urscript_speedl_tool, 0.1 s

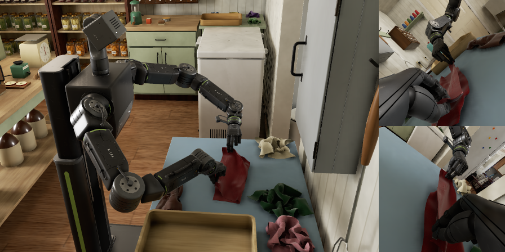R 72 860 1159, 8 99 12, 52 -14 84, 0, tips 12 33 105, 19 37 104, 6 42 106, -8 36 47, -18 35 42. L 153 854 1366, -6 90 -42, 12 43 90, 0, tips 13 -34 103, 19 -45 105, 5 -46 104, -9 -36 47, -18 -35 43. Base. Camera 1675, -1 47 88, 100 3 0

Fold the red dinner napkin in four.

speedl(in_tool([-0.020, 0.017, -0.056, -0.09, 0.01, -0.04]), a=5) # right
rq_move(255) # right
set_thumb([0.000, 0.000, 0.000]) # right
set_index([0.000, 0.000, 0.000]) # right
set_middle([0.000, 0.000, 0.000]) # right
set_ring([0.000, 0.000, 0.000]) # right
set_little([0.000, 0.000, 0.000]) # right
speedl(in_tool([-0.011, -0.019, -0.042, 0.00, -0.03, -0.08]), a=5) # left
rq_move(255) # left
set_thumb([0.000, 0.000, 0.000]) # left
set_index([0.000, 0.000, 0.000]) # left
set_middle([0.000, 0.000, 0.000]) # left
set_ring([0.000, 0.000, 0.000]) # left
set_little([0.000, 0.000, 0.000]) # left
set_base([0.000, 0.000, 0.00])
